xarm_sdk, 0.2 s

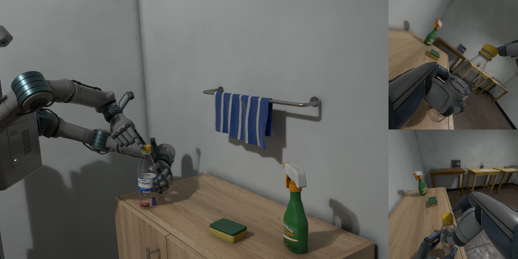R 547 27 223, 61 5 -79, 18 -98 7, 28, tips 15 15 122, 16 80 123, 6 36 86, -8 31 78, -18 32 70. L 560 26 91, -52 -82 -23, -85 53 -1, 55, tips 17 -15 122, 20 -87 123, 4 -84 123, -13 -84 120, -28 -84 106. Camera 946 -1312 561, -16 97 -21, 99 15 -5
right.set_servo_cartesian([547.4, 26.7, 223.3, 174.6, -37.7, 13.6])
right.set_gripper_position(258)
right.move_thumb(15.1, 15.0, 121.8)
right.move_index(15.6, 80.5, 123.1)
right.move_middle(6.2, 36.1, 86.2)
right.move_ring(-8.4, 31.3, 78.1)
right.move_little(-17.9, 32.4, 70.2)
left.set_servo_cartesian([560.0, 26.3, 91.5, -177.8, -76.6, -124.4])
left.set_gripper_position(503)
left.move_thumb(17.1, -15.3, 121.9)
left.move_index(20.2, -87.2, 122.6)
left.move_middle(4.0, -83.6, 123.5)
left.move_ring(-12.7, -84.0, 119.8)
left.move_little(-27.9, -84.0, 105.9)

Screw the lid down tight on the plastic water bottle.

right.set_servo_cartesian([544.9, 27.2, 227.5, 173.3, -35.5, 23.4])
right.set_gripper_position(259)
right.move_thumb(15.7, 15.1, 122.0)
right.move_index(15.5, 80.1, 123.1)
right.move_middle(6.2, 36.0, 87.0)
right.move_ring(-8.7, 31.0, 76.9)
right.move_little(-17.7, 32.8, 71.1)
left.set_servo_cartesian([559.9, 26.3, 91.6, -177.9, -76.6, -124.3])
left.set_gripper_position(369)
left.move_thumb(15.0, -41.2, 115.9)
left.move_index(21.2, -84.1, 123.6)
left.move_middle(4.8, -63.7, 119.3)
left.move_ring(-12.7, -81.3, 119.8)
left.move_little(-27.9, -84.0, 106.3)
